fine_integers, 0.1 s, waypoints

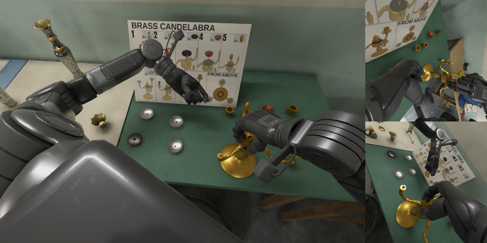R 318 31 176, 4 -1 -100, 43 90 1, 19, tips 15 30 124, 23 64 125, 6 65 125, -10 41 66, -21 39 59. L 379 201 161, -48 -88 -3, -61 31 73, 23, tips 17 -20 108, 17 -74 108, 6 -43 74, -10 -40 66, -22 -39 60. Base. Head 35 57. Camera 68 42 609, 41 32 -85, 58 -82 -2
31827,3062,17620,6909,30203,27,1939,1520,2974,12440,2342,6371,12530,621,6454,12505,-971,4061,6601,-2105,3911,5948,37884,20080,16108,12997,-9454,1971,2334,1660,-2010,10766,1668,-7373,10819,643,-4316,7367,-1015,-3990,6591,-2161,-3859,5958,0,0,0,6161,9884

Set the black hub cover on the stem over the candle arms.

32074,1138,21707,6924,30221,86,1848,1541,3014,12446,2342,6397,12532,614,6390,12503,-974,4067,6619,-2154,4016,5803,34583,23132,13769,12610,-12854,1894,3735,1450,-1166,11312,1500,-8337,11589,643,-4354,7301,-1027,-4074,6484,-2113,-3909,5925,-11,-55,-1,6125,9859
